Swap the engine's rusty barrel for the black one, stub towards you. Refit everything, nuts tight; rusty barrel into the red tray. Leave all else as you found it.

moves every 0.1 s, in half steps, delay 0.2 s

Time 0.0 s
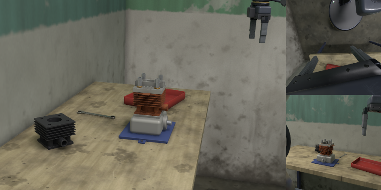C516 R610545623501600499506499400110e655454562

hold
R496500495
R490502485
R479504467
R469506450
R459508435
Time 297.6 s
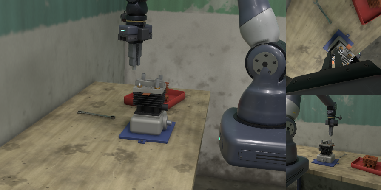C516 R495561560500600500567500574011e560458528

R507526483500488500500
R502520497
R502510501
hold
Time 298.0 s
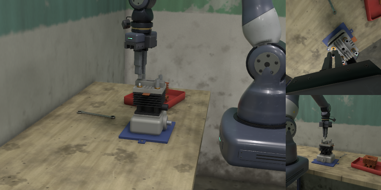C516 R499566551500600501557500582011e562457524

hold
R500502500
R500508500
R500512500
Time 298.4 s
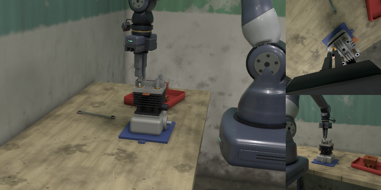C516 R499567551500600500557500582011e561457525

R502512501
R502510501
R500508500
R500506500
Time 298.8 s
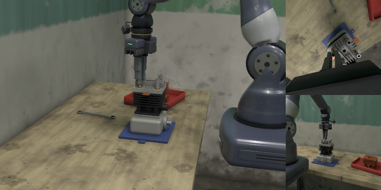C516 R499569551500600500557500582011e560458525

hold
hold
R500500500499544502500
R500500500497586501500
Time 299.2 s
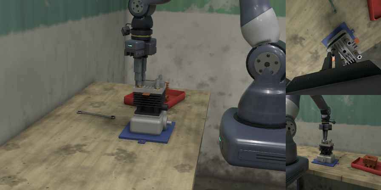C516 R499570551500600501557500582011e559458526

R500500500497600501500
R500500500499602502500
R500500500499604502500
R500500500499602502500
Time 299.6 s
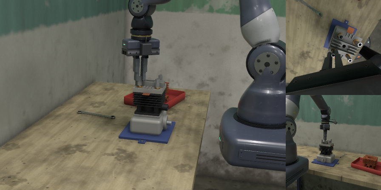C516 R499570551500600500594500535011e559458526

R501500498499602502500
R501500498499604502500
R501500498499604502500
R501500498498604503500
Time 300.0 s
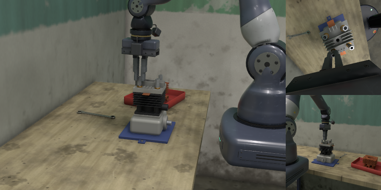C516 R499570551501600501591500459011e559458526

R501500498498604503500
R501500498499604502500
R501500498499602502500
R501500498499602502500
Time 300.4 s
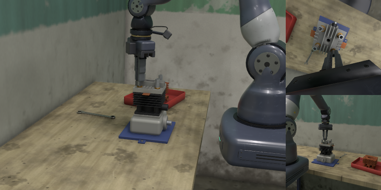C516 R499571551501600500535500406011e559458526

R501500498499602502500
R501500498499602502500
R501500498499604502500
R501500498499604502500
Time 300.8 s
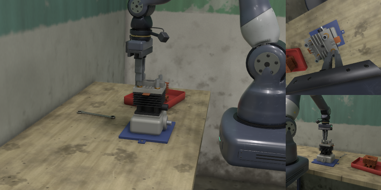C516 R499571551501600500460501408011e559458526

R501500498499602502500
R501500498499602502500
R501500498499602502500
R501500498499604502500
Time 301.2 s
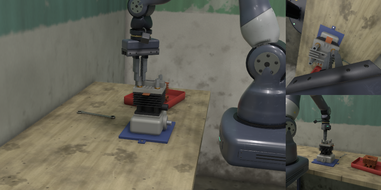C516 R499571551501600500407501463011e558458526

R501500498501604503500
R501500498501604503500
R501500498499602502500
R501500498499602502500
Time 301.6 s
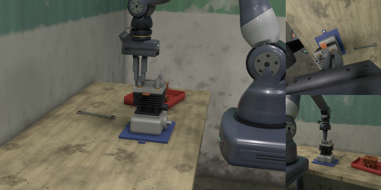C516 R499571551501600500408501539011e559458526

R501500498499604502500
R501500498499604502500
R501500498499604502500
R501500498501598503500
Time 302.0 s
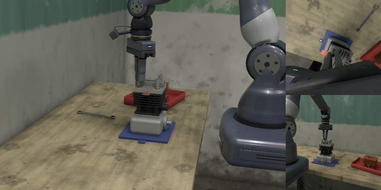C516 R499571551501600500462500593011e558458526

R501500498501564503500
R501500498499532502510
hold
R500498500501502503500
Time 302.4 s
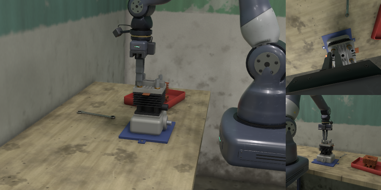C516 R499571551501600500519500598013e559458526

hold
hold
R502500501
hold
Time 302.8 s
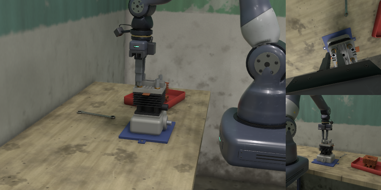C516 R499571551500600500522500598021e559458526

hold
R500500500500456500500
R500500500500410500500
R502498501501394498500
R502498501501394498500
R500500500500394500500
